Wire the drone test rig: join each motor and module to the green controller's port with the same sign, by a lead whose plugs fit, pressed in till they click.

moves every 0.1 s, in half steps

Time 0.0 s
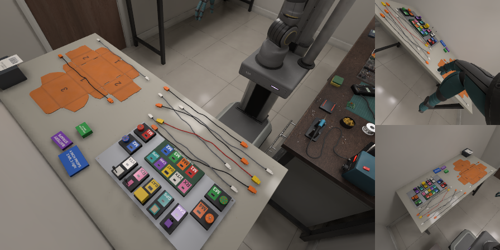C555 R525610481500600500435500424081t513490603i518589604m503590605e612555475

R499500498
R499494498
R499480498e500482500
R497462499e500464500
R497446499e500448500
R497438499e500444500
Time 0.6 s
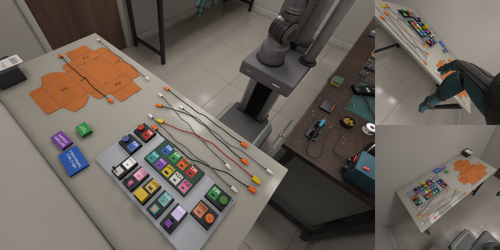C555 R525605480500600500435500424081t513490603i518589604m503590605e612550476

R500438500e500444500
R500446500e500446500
R499464498e497452499
hold
hold
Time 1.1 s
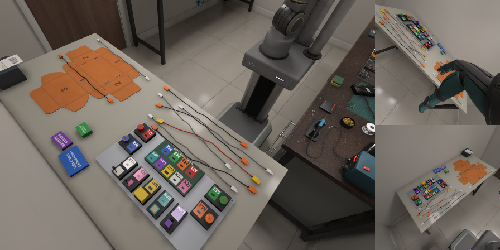C555 R525595480500600500435500424081t513490603i518589604m503590605e612540475

hold
hold
hold
B506498500
B516494499
B528489499
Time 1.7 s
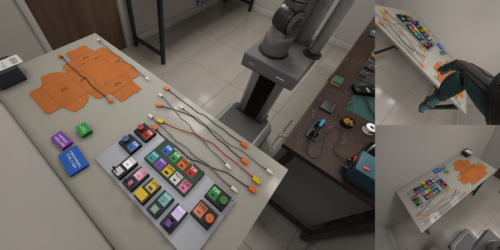C555 R523595480500600499435499424081t513490603i518589604m503590605e610540474

B538485498
B547482498
B554479497
B560477497
B563475497
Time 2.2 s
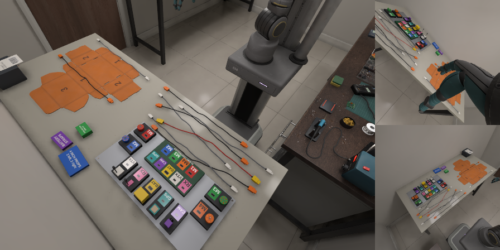C555 R499595467500600500434500425081t513490603i518589604m503590605e586540462

B564475498
B562476498
B558478497
B552480497
B545483498
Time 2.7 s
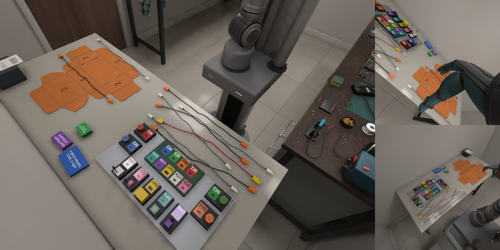C555 R469595453500600500433500426081t513490603i518589604m503590605e556540447

B535486499
R503498501 B524490499
B513495499
hold
hold
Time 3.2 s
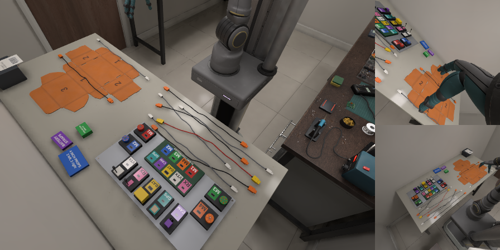C555 R458595448500600500433500426081t513490603i518589604m503590605e546540441

hold
hold
hold
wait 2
Rm500499500
Ri498500500m500484499
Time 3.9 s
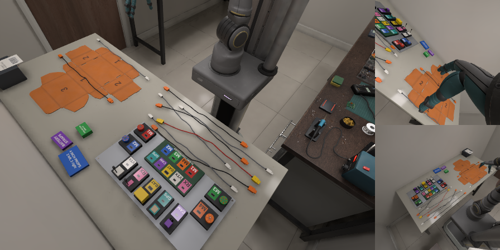C555 R459595448500600500433500426081t513490603i518589604m503589605e546540441

Ri496500500m500463488
Ri496500500m501453468
Ri497500500m502465463
hold
hold
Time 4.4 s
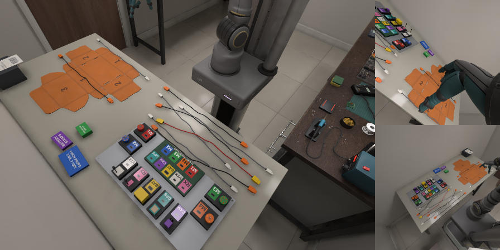C555 R458595448500600500433500426061t513490603i513589604m505537569e546540441

Rm500498494
Rm500500495
R502500495502496499500t500506501i500495501
R506500489503490497500t500511501i500489501
R516500476506478493500t500512501i500487501
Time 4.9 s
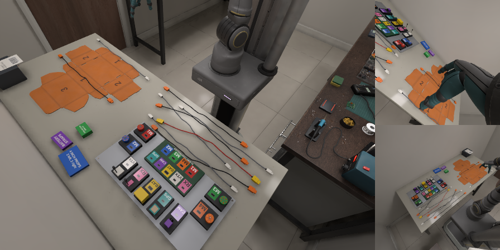C555 R459595448500600500434500425052t513495604i513583605m505537562e546540441

R525504463510464489500t500512500i500487500
R534510448515452485500t500512500i500487500
R542516440518444481500t500512500i500488500
R545524437519440479500t500512500i500488500
R545528437521438478500t500510500i500488500
